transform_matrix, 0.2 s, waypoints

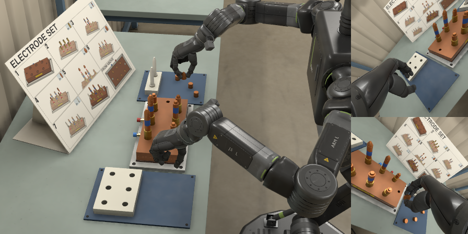R 482 -128 168, 0 0 -100, 100 -1 0, 10, tips 15 34 124, 24 58 125, 6 60 125, -10 42 56, -22 41 51. L 482 323 178, 0 0 -100, -94 34 0, 26, tips 15 -26 125, 23 -67 125, 6 -68 125, -10 -40 66, -22 -39 59. Base. Camera 359 1396 1192, 8 -78 -62, -99 -10 0
right matrix: 0.008 1.000 -0.004 0.482 1.000 -0.008 -0.001 -0.128 -0.001 -0.004 -1.000 0.168; gripper: 0.010; thumb: 0.015 0.034 0.124; index: 0.024 0.058 0.125; middle: 0.006 0.060 0.125; ring: -0.010 0.042 0.056; little: -0.022 0.041 0.051
left matrix: -0.343 -0.939 -0.001 0.482 -0.939 0.343 0.000 0.323 0.000 0.001 -1.000 0.178; gripper: 0.026; thumb: 0.015 -0.026 0.125; index: 0.023 -0.067 0.125; middle: 0.006 -0.068 0.125; ring: -0.010 -0.040 0.066; little: -0.022 -0.039 0.059
base: 0.000 0.000 0.000

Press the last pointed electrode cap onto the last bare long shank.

right matrix: 0.008 1.000 0.003 0.490 1.000 -0.008 -0.002 -0.071 -0.002 0.003 -1.000 0.185; gripper: 0.000; thumb: 0.017 0.054 0.117; index: 0.022 0.048 0.121; middle: 0.006 0.051 0.121; ring: -0.011 0.042 0.056; little: -0.021 0.041 0.051
left matrix: -0.339 -0.941 0.000 0.482 -0.941 0.339 -0.001 0.322 0.001 -0.001 -1.000 0.179; thumb: 0.015 -0.026 0.124; ring: -0.010 -0.040 0.065; little: -0.021 -0.039 0.059
